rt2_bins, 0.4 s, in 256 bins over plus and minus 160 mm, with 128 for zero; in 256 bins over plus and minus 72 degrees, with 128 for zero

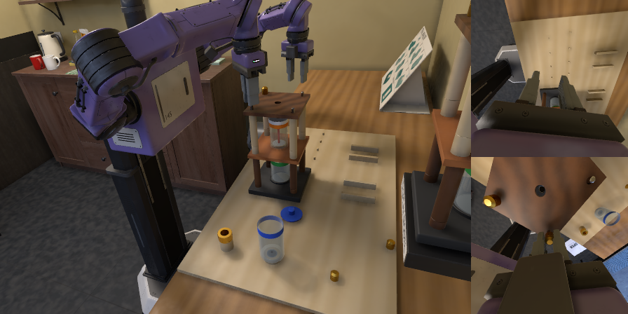R 402 -55 318, 0 0 -100, 71 -70 0, 17. L 444 271 263, 0 0 -100, 97 -26 0, 38. Base. Camera 696 -769 627, -38 76 -53, 92 39 -10

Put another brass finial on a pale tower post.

0 128 128 121 128 128 128 255 128 128 128 128 128 128 152 128 128 128
